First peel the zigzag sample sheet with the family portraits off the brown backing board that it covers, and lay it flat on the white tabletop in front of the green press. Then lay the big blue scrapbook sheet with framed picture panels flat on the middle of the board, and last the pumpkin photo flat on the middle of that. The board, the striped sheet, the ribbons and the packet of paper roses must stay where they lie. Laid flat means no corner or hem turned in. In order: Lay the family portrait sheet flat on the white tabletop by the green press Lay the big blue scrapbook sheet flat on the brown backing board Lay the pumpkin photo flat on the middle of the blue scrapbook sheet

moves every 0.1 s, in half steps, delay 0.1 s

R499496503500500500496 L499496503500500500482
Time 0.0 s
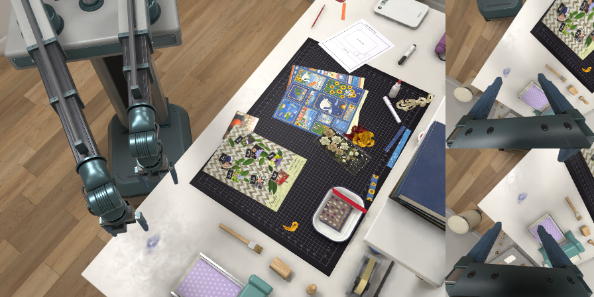C561 R424784336500600501599500516080e413721358 L446784373500600500599500517080e440721398

R491496511501500494500 L514496507500496500500
R479496526501502487500 L538496513500490500500
R464494543501504480500 L567496520500484500500
R454490557504504473500 L588496528500480500500
R449486563504504471500 L598496531500478500500
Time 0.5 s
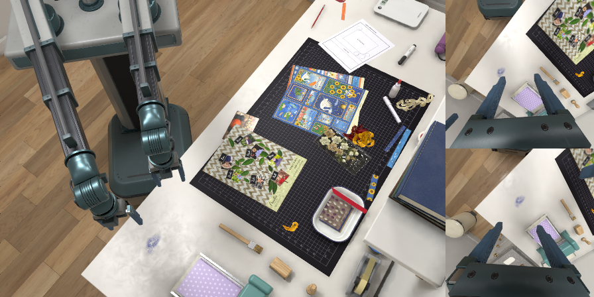C561 R419783342510600502598490514076e405721363 L455784375500600500597500525062e446721399

R447482564503506469500 L600496531499478498500
R447480564503506469500 L600496531499478498500
R447476564503504469500 L600496531500476500500
R447472564503504469500 L602496530500476500500
R447470564503504469500 L602496530502476499500
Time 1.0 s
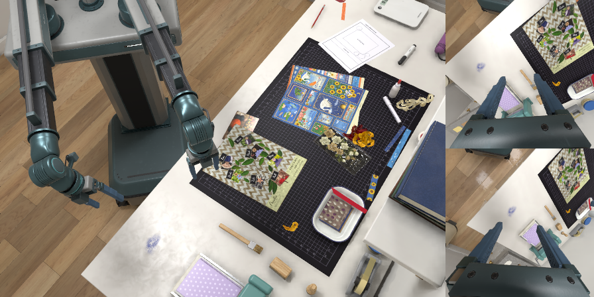C561 R406779359537593504592463510076e378721379 L482784383499600500590501544062e469721406

R447466564503504469500 L600496531501478497500
R447462564503504469500 L600496531499478498500
R446460563503506469500 L600496531500476500500
R447458564502506470500 L603496532500476500500
R449456563502504470500 L602496530502476499500
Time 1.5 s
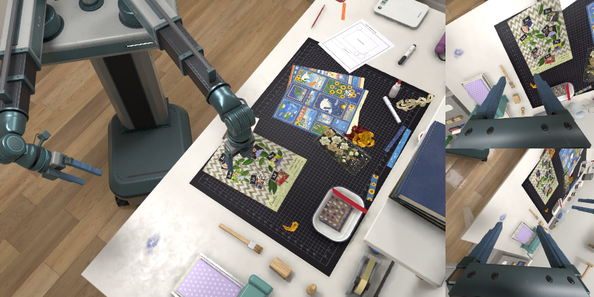C561 R392770375561579503579439504076e353721396 L509784391499600500578500562062e491721411

R450452562502504470500 L600496531501478497500
R449450561502504470500 L602496530499478498500
R449450561502504470500 L600496531500476500500
R451448559500504471500 L600496531500476500500
R452446561500504471500 L599496530500478500500
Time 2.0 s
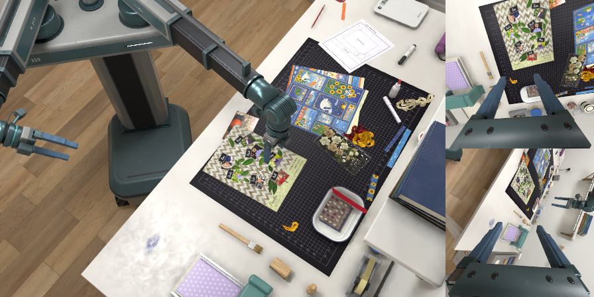C561 R379758391580560501560420501076e332721414 L535783399499600500563500577062e515721416

R459452554500502476500 L587496529499480498500
R469464540501502483500 L562496521501486497500
R481476522499502488500 L538496513502492499500
R491488511501500494500 L515496504500496500500
R497496502
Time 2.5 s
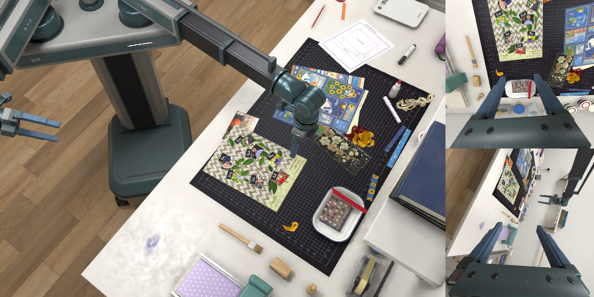C561 R372749401589545498546411500076e321721426 L553783404500600500553500585062e533721420

hold
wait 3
R498496504
hold
R498498504
hold
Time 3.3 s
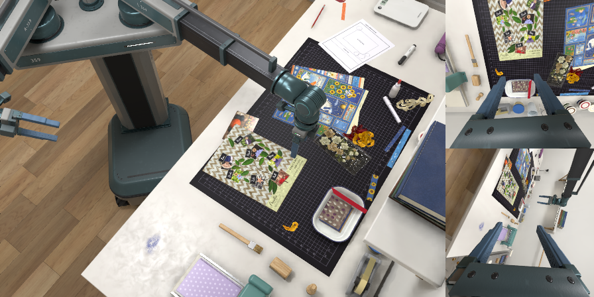C561 R371749401589545499545411499076e320721426 L553784404500600500552500585062e533721420

hold
L499498503
R499502503 L499502503
R499510503e501514502 L499510503e500514500
R498520501e500522500 L498520501e499522498
R498528501e498532501 L498528501e499532498
R497538502e498538501 L498536501e499538498
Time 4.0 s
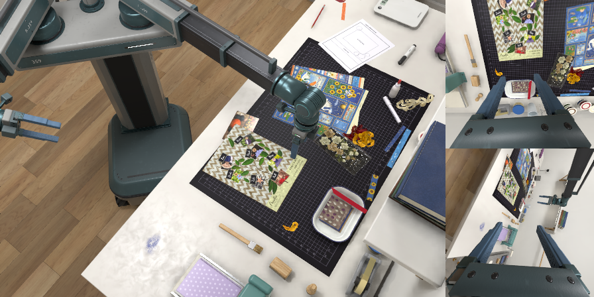C561 R371752401589545499545411499076e320723426 L553786404500600500552500585062e533723420

R498544504e501542502 L499544503e500542500
R499552503e503546501 L499552503e500546500
R499556503e503546501 L498556501e497546499
R498554501e503546501 L498556501e497546499
R498552501e500546500 L497556502e497546499
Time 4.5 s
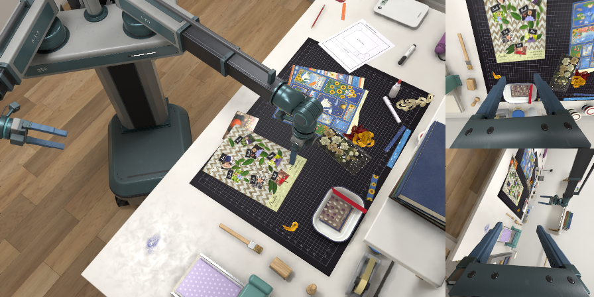C561 R371764401588547499547412499076e321734426 L553797404500600500552500585062e533734420

R498548501e500546500 L498556504e498546501
R498546504e499546503 L499554503e500546500
R498550504e501546502 L499558503e500546500
R498550501e501546502 L498556501e499546498
R498550501e500546500 L498558501e499546498
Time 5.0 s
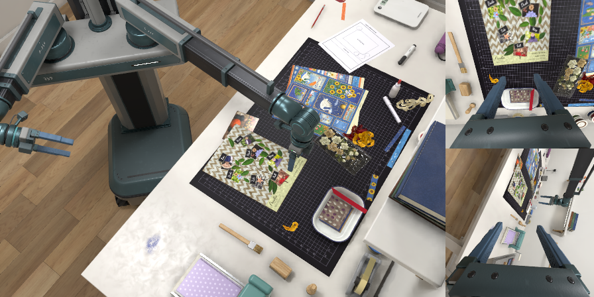C561 R371775401588547499547412499076e321747426 L553809404500600500552500585062e533747420

R498550501e500546500 L498558501e499546498
R499550503e501546502 L498558501e500546500
R499550503e501546502 L498558501e500546500
R498548501e501546502 L499558503e500546500
R498548501e500546500 L499556503e500546500
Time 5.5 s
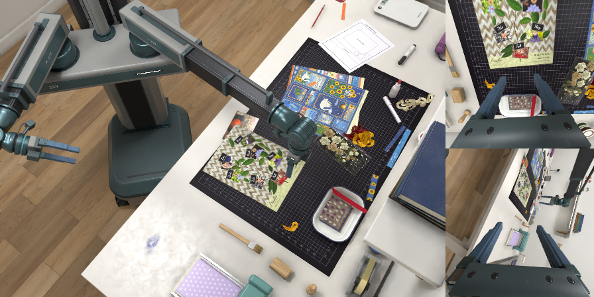C561 R371789401588547499547412499076e321759426 L553822404500600500552500585062e533759420

R498548501e500546500 L499556503e500546500
R499550503e501546502 L498556501e499546498
R498548504e499546503 L498554501e499546498
R497550502e501546502 L498558501e499546498
R498548501e500546500 L498556501e500546500
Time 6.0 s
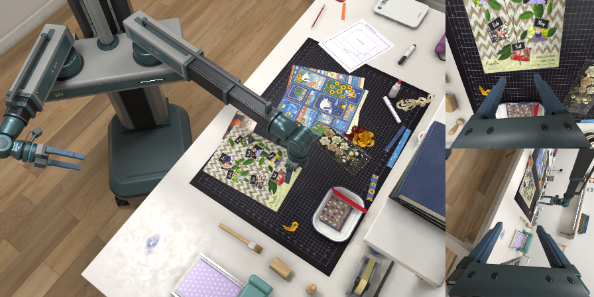C561 R371801401588547499547412499076e321772426 L553835404500600500552500585062e533772420

R498548501e500546500 L498556501e500546500
R499548503e501546502 L499556503e500546500
R498548501e501546502 L501554502e500546500
R498544501e500546500 L501550502e500546500
R498538501e498546501 L498544501e499546498
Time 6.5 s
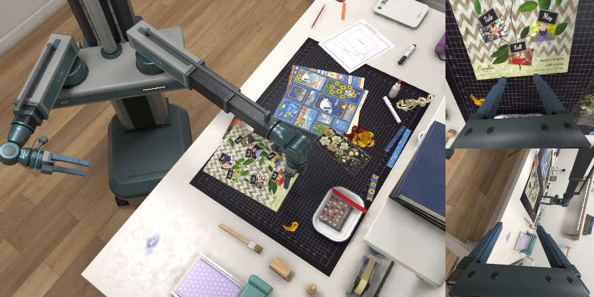C561 R371814401588547499547412499076e321784426 L553847404500600500552500585062e533784420

R499528503e498536501 L498532501e497536499
R499516503e500522500 L498518501e499522498
R498506501e500508500 Le499508498
R498500501
hold
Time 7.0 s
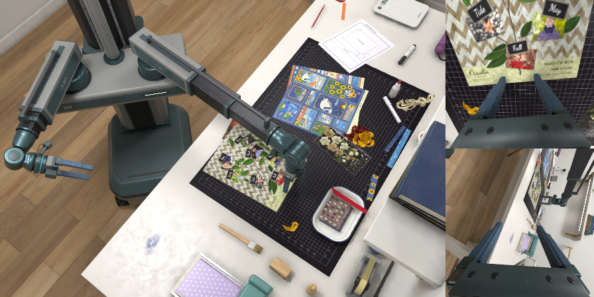C561 R371821401589545499545411499076e320792426 L553855404500600500552500585062e533792420

hold
hold
R498500501 L498500501
R498502501 L498502501
R499502503 L498502501
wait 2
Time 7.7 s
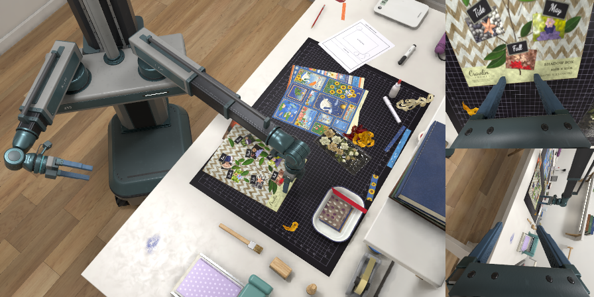C561 R371821401589545499545411499076e320793426 L553855404500600500552500585062e533793420

hold
R500500500 L500500500500500500490
L500500500500500500490
L500500500498500501490
hold
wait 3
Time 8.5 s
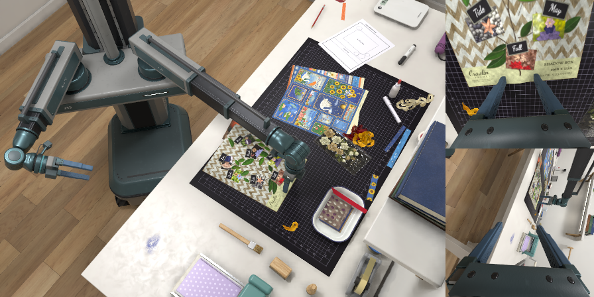C561 R371821401589545499545411500076e320793426 L553855404500600500552500585061e533793420

L500500500500500500490
L500500500500500500490
L500500500498500501490
L500500500497500499490
L500500500499500498490
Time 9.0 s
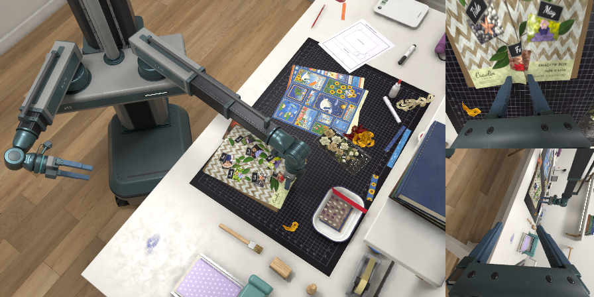C561 R371821401589545499545411500076e320793426 L553855404500600500552500585034e533793420

L500500500500500500490
L500500500500500500490
L500500500500500500490
L500500500500500500491
L500500500500500500492
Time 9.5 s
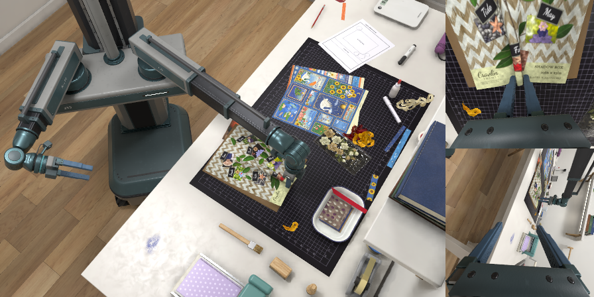C561 R371821401589545499545411500076e320793426 L553855404500600501553500585014e533793420

L500500500499500498493
L501500502499500498494
L501500502500500500495
hold
hold
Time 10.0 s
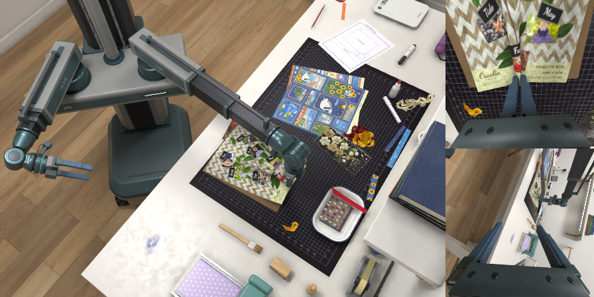C561 R371821401589545499545411499076e320793426 L552855404499600500553500585005e533793420

hold
R500496500
R500488500e500492500 L504490502499500498490e498492501
R501474502e500476500 L504476502e498476501
R501456502e501462502 L501456502e498462501
R498442501e498454501 L499442503e499454498
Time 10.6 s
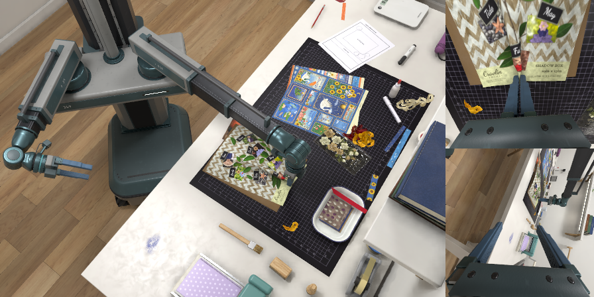C561 R371818401589545499545411499076e320791426 L553853404500600500553500585002e533791420

R498436501e497452499 L498434501e499452498
R499442503e498454501 L498438501e499454498
R499444503e498454501 L498436501e499454498
R498446501e500454500 L499436503e502454499
R498446501e500454500 L499438503e502454499
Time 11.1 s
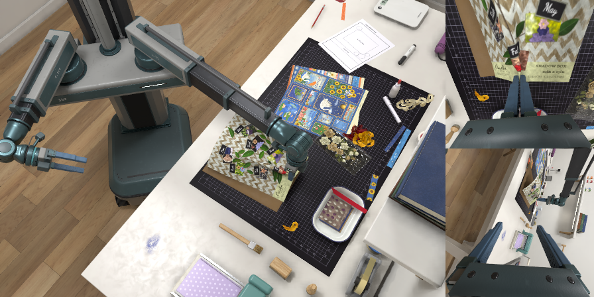C561 R371806401590544499544410499076e320778426 L553841404500600500553500585002e533778420

R498452501e500454500 L498444501e501454497
R498462501e503458501 L498454501e501458497
L498474501
hold
hold
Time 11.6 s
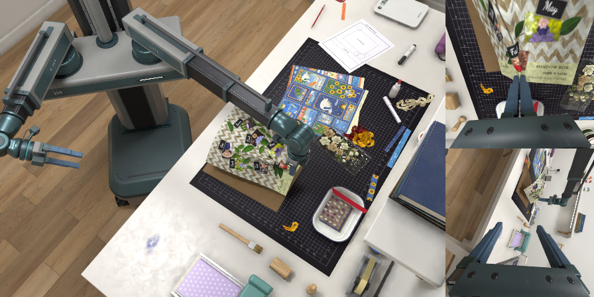C561 R371796401589545499545411499076e320768426 L553831404500600500553500585002e533768420

hold
R499496503
hold
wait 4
L475496495500506500500
L448496487500516500500
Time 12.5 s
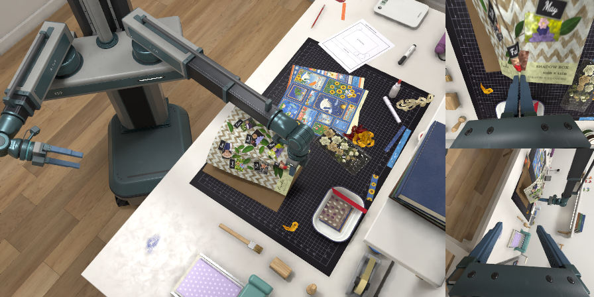C561 R371797401589545499545411499076e320768426 L553831404500600500553500585002e533768420

L422496480500524500500
L408496475500528500500
L400496473500530500500
L399496471500530500500
L402496472501530502500
